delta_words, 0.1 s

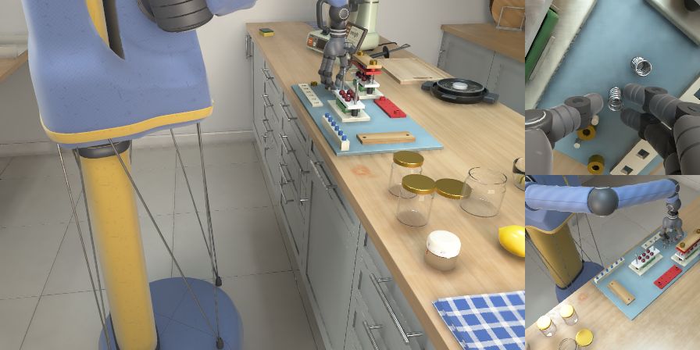R 283 538 1728, 0 100 0, -77 0 -64, 20, tips 0 -22 177, 15 21 178, -15 20 178. Base. Camera 1518, 0 48 87, 100 0 0

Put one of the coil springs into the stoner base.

R down 5 tipaway 0 close 1i500500500m500500501 B500500500
